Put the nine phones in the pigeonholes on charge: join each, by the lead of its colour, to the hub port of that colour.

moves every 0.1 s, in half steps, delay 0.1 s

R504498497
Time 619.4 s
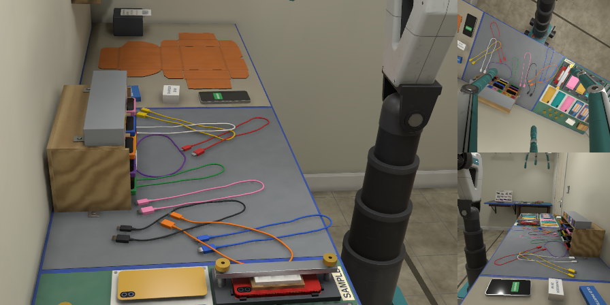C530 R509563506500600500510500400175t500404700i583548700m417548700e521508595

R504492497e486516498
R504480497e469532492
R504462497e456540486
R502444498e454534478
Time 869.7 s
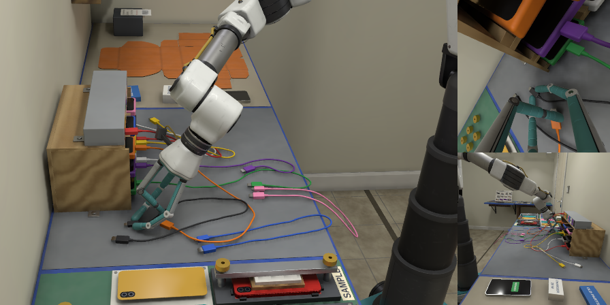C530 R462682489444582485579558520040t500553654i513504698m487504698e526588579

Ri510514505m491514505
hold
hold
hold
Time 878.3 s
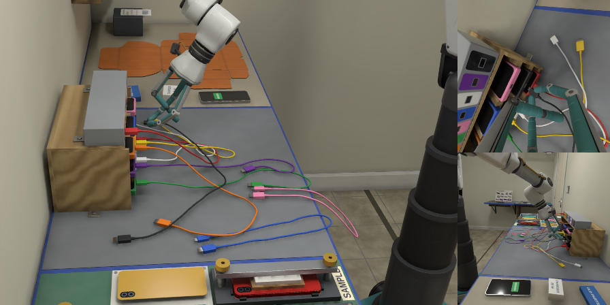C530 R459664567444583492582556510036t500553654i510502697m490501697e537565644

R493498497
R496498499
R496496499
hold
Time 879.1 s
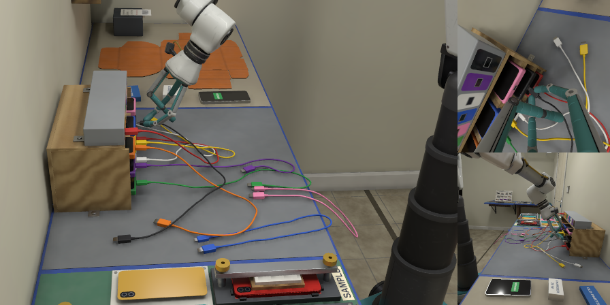C530 R457664567445583493582556512036t500553654i510502697m490501697e536565643

R492496499
R492496499
R494496499
hold
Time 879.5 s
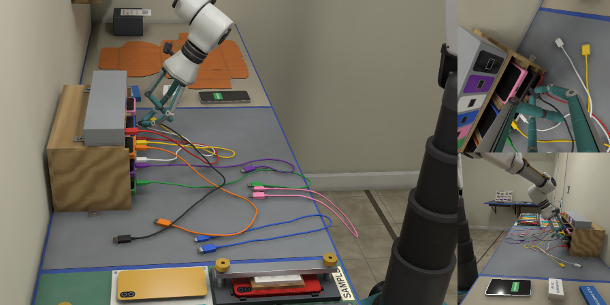C530 R456664567445583493582556512036t500553654i510503697m490502697e535566642

hold
hold
R498496500
R496496501
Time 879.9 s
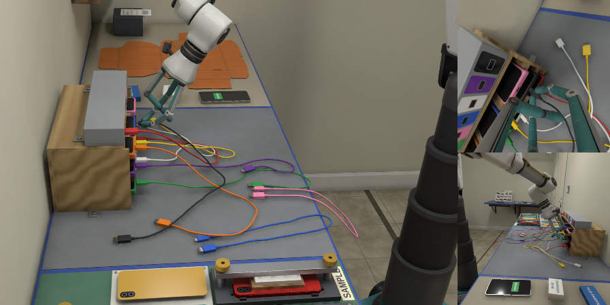C530 R455664567445583493582555512037t500553654i510504697m490503697e535566642

R494494501
R492494499
R490494499
R490494499
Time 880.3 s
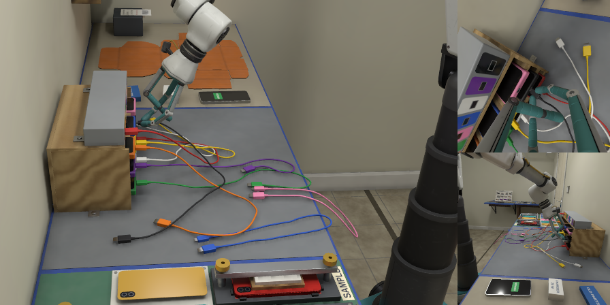C530 R455664567445583493582555512037t500553654i510505697m489504697e535565642

R488496500
R488496498
R486498498
R486498498
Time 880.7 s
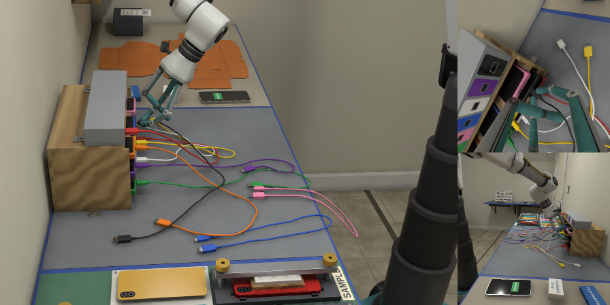C530 R454664567445583493582555513038t500553654i510506697m489506697e535566641

hold
hold
R492496499
hold
